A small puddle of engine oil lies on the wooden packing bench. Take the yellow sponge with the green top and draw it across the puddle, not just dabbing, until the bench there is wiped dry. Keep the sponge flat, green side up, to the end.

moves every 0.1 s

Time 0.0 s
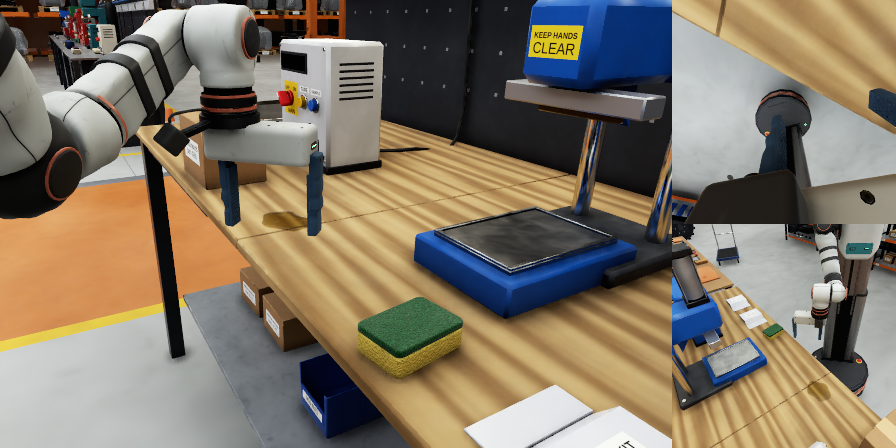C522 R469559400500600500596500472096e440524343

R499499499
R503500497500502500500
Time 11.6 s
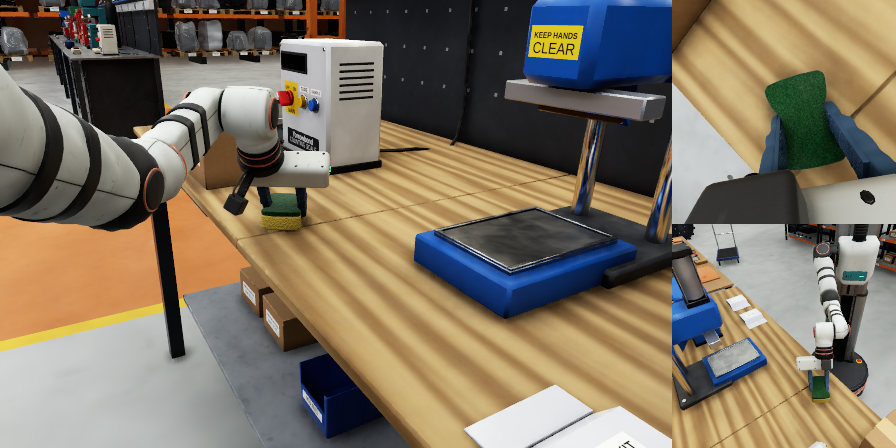C522 R475575454504585553600500493046e449534362

R523501494
R523502494
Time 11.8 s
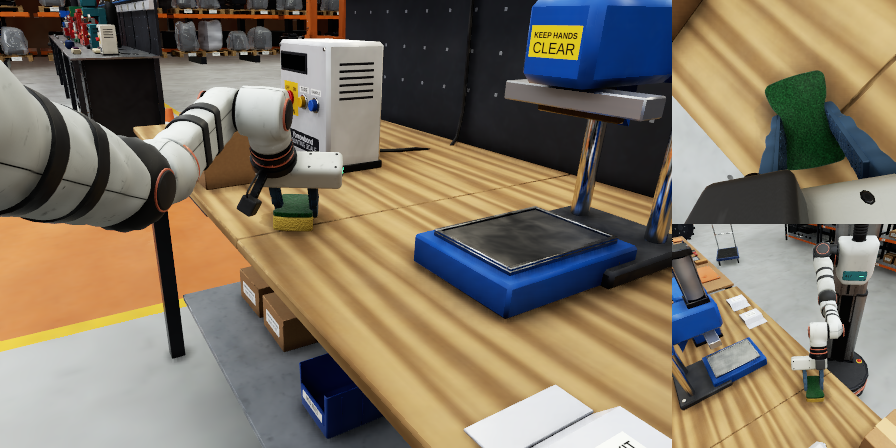C522 R480575453504585553600500493046e452534362

R523501494
R523501493
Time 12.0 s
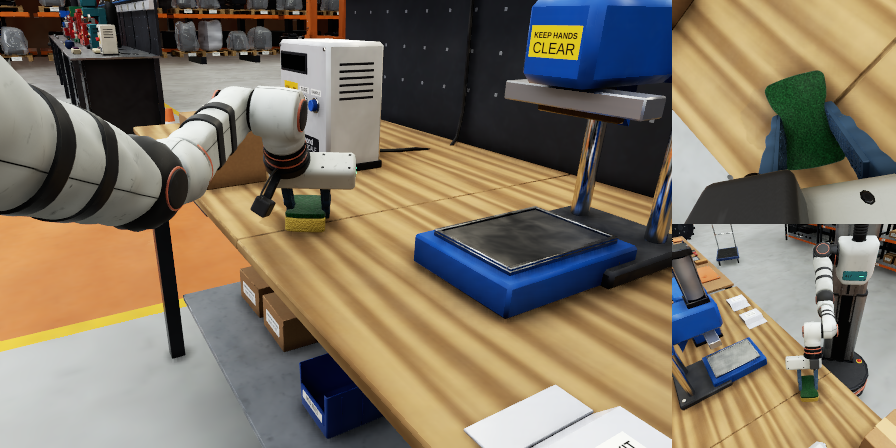C522 R485575452504585553600500493046e454534362

R523501494
R523501494
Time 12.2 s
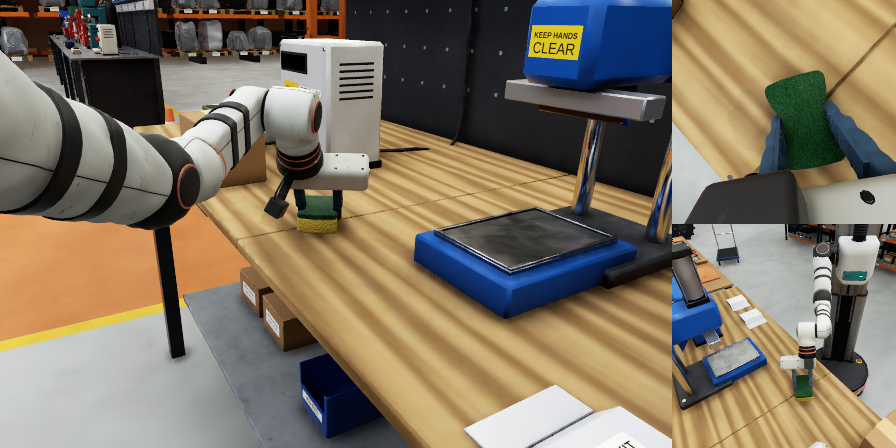C522 R490575451504585553600500493046e457533362

R520501494
R516501495
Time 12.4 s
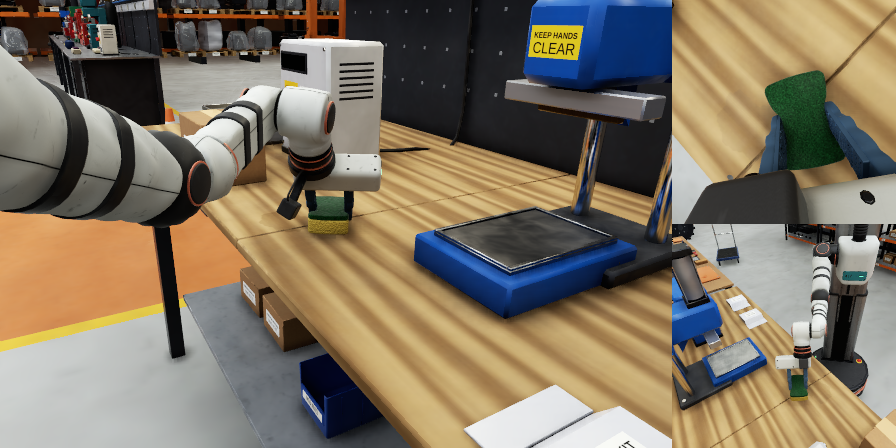C522 R494575450504585553600500493046e460533361

R510501497
hold
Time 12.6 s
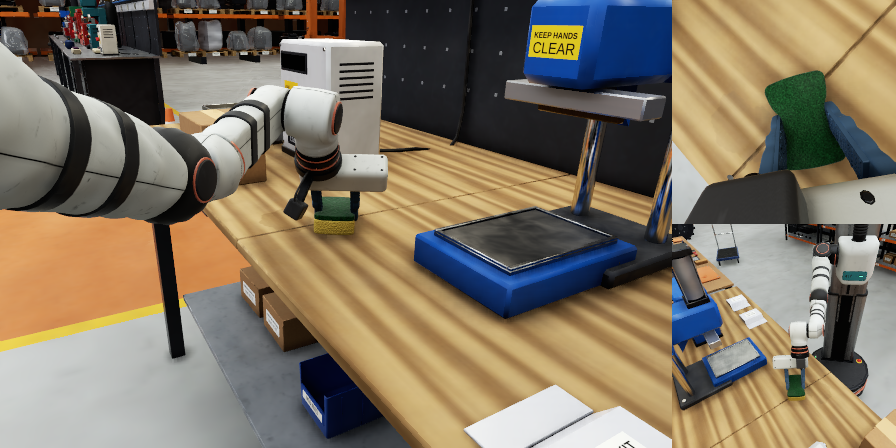C522 R495575450504585553600500493046e461532361

hold
hold
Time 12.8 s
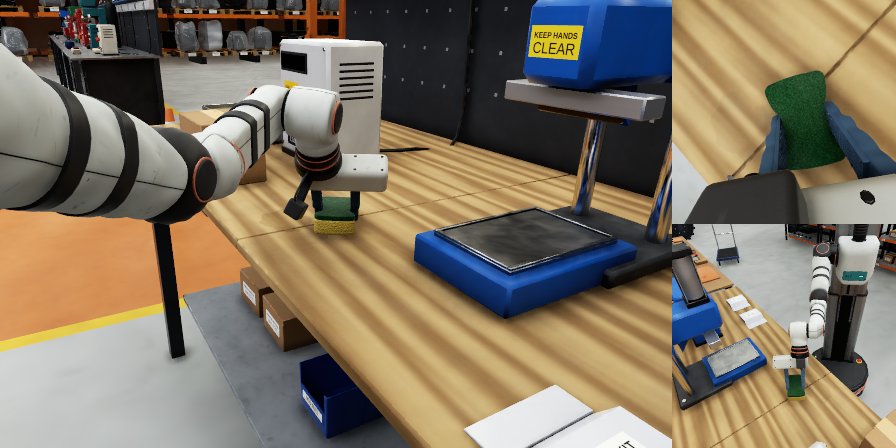C522 R495575450504585553600500493046e461532361

R499501499500500500540
R499501499500500500540
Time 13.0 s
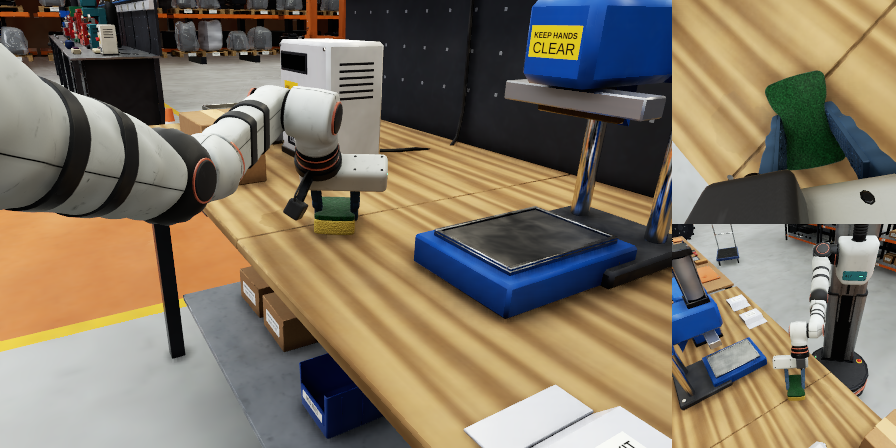C522 R495575450504585553600500493047e461532361

R498502499499500500540
R497500499499500500540
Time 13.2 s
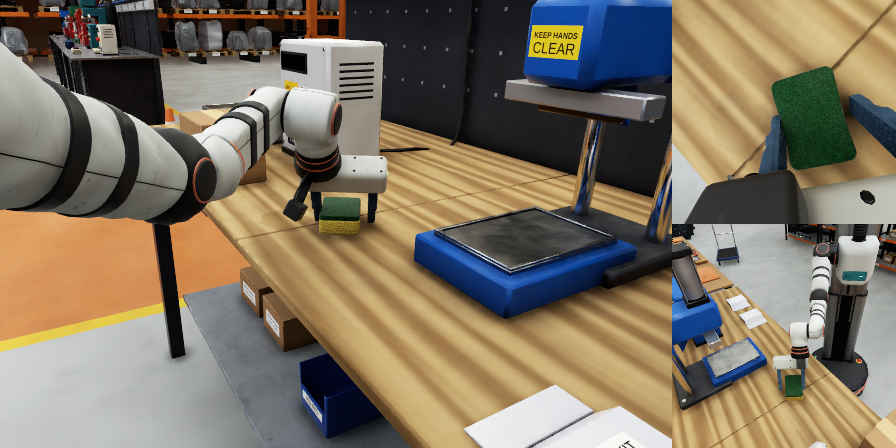C522 R495576450504585552600500493086e461532361

R494492499500500500521
R490484497
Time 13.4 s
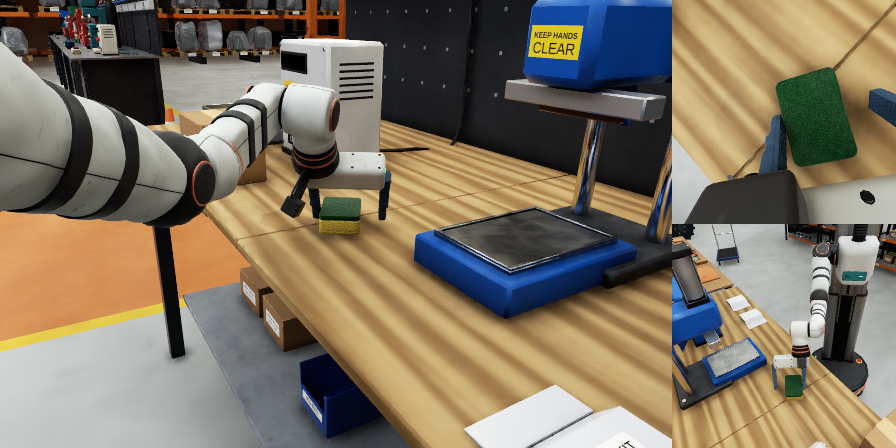C522 R494573450504585553600500493096e461533361

R490472492
R491462485
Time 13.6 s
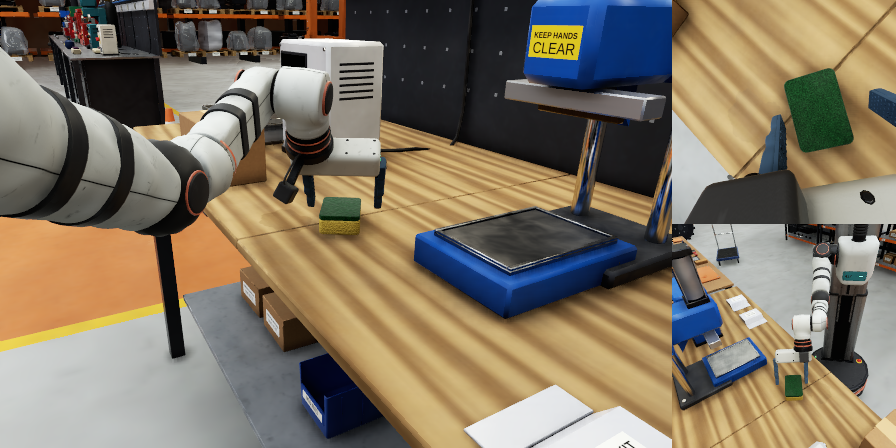C522 R492566448504585553600500493096e459534361

R491459477
R491460473
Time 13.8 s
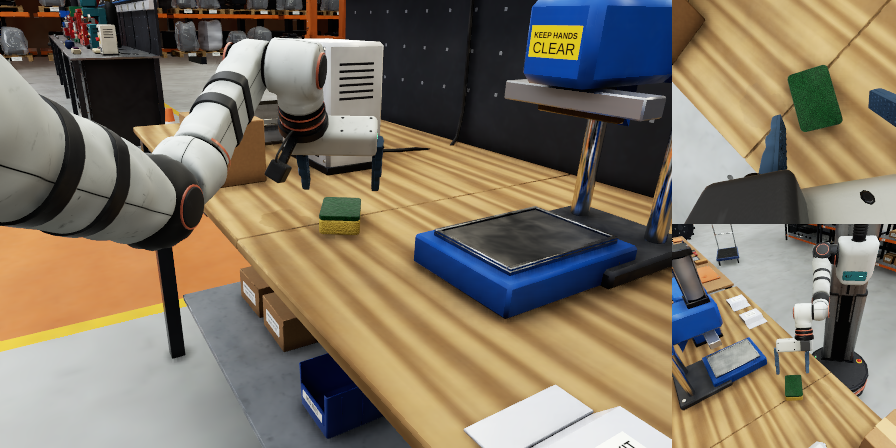C522 R490557443504585553600500493096e458537359

R492469477
R494481485
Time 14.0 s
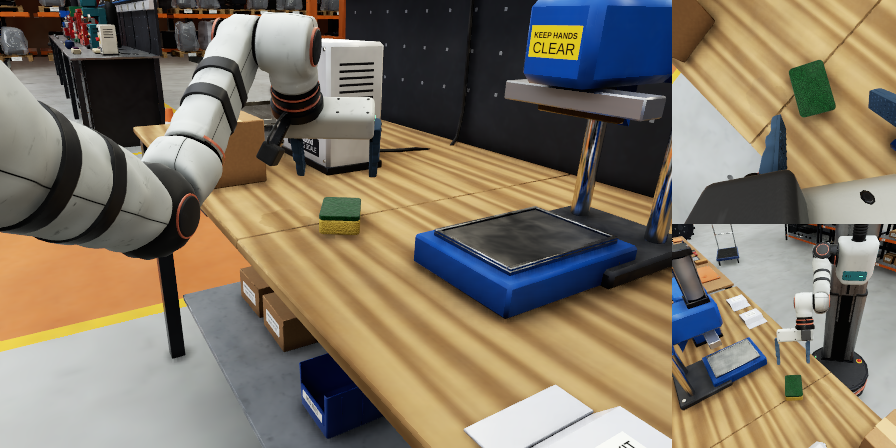C522 R489552438504585553600500492096e458539358

R497491493
hold
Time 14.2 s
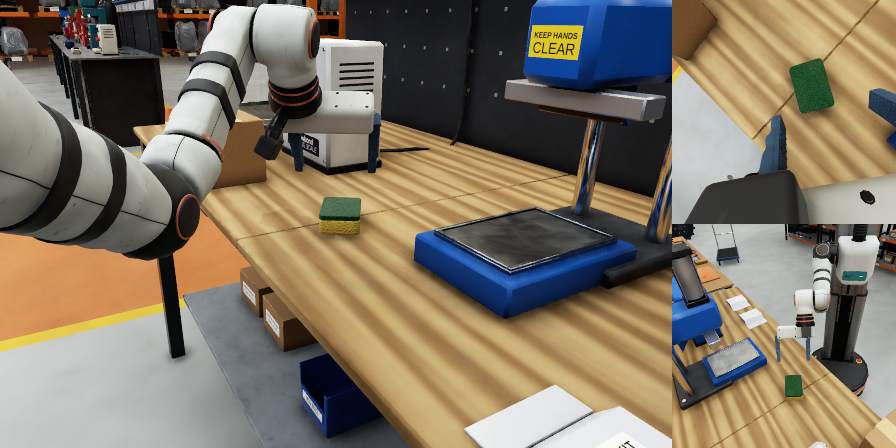C522 R488550437504585553600500493096e457539358

hold
hold
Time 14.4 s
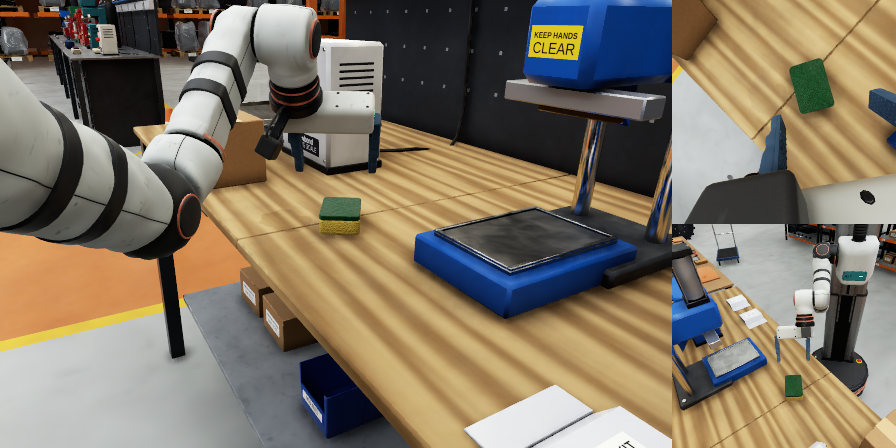C522 R488550437504585553600500493096e458539358

hold
hold
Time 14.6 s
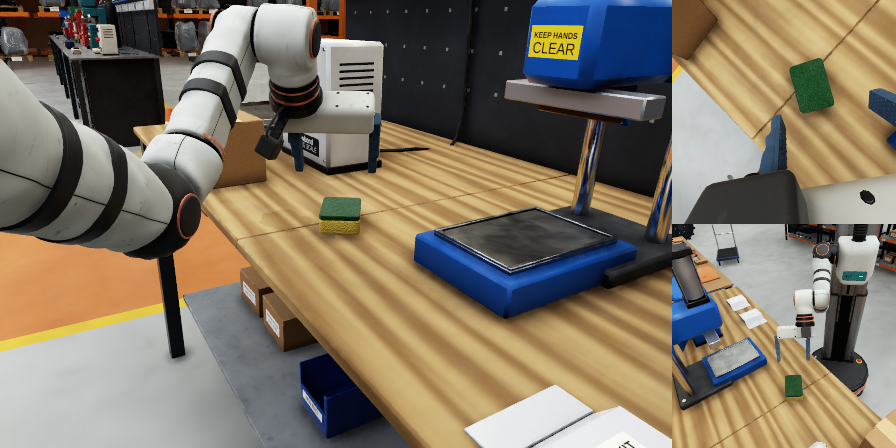C522 R488550437504585553600500493096e458539358

hold
hold
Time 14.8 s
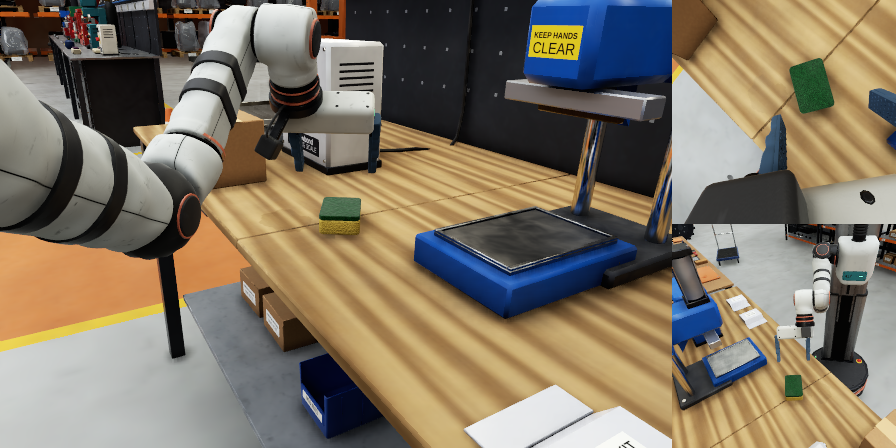C522 R488550437504585553600500493096e458539358

hold
hold
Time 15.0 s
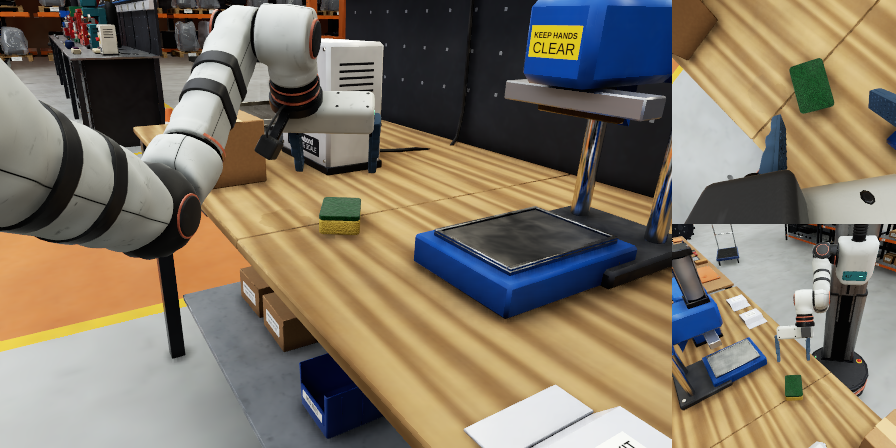C522 R488550437504585553600500493096e458539358

hold
hold
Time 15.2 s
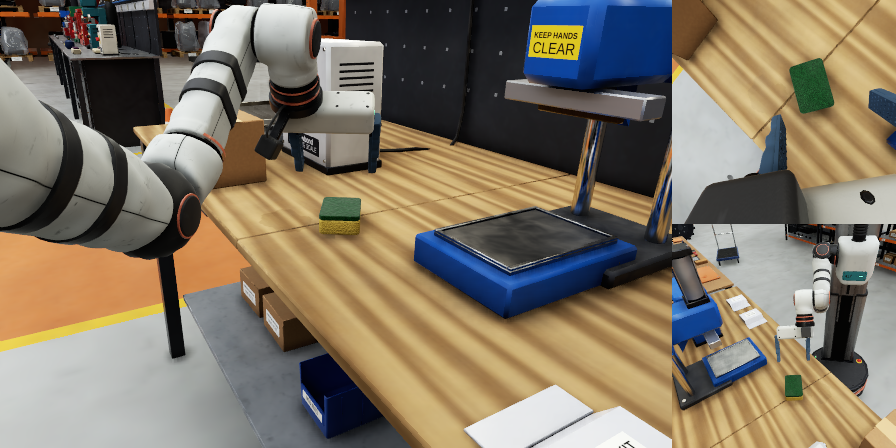C522 R488550437504585553600500493096e458539358

hold
hold
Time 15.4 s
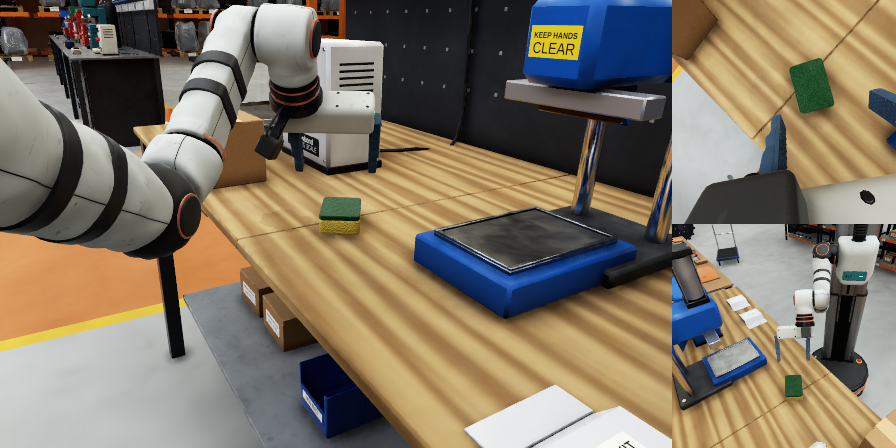C522 R488550437504585553600500493096e458539358

hold
hold
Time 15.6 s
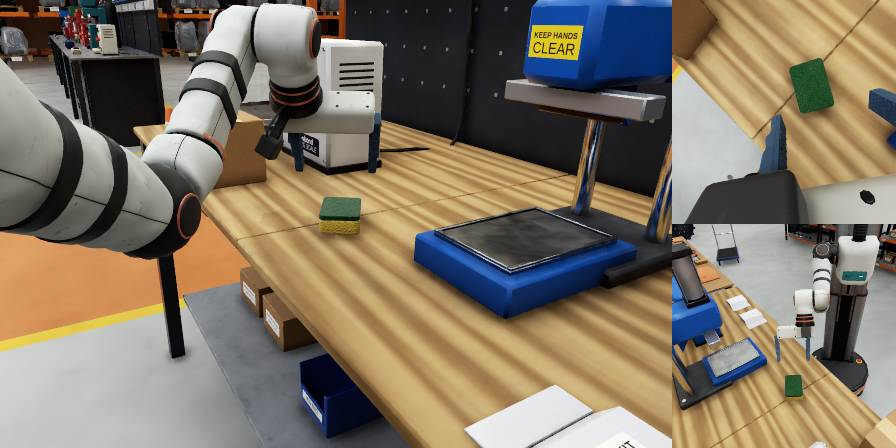C522 R488550437504585553600500493096e458539358

done
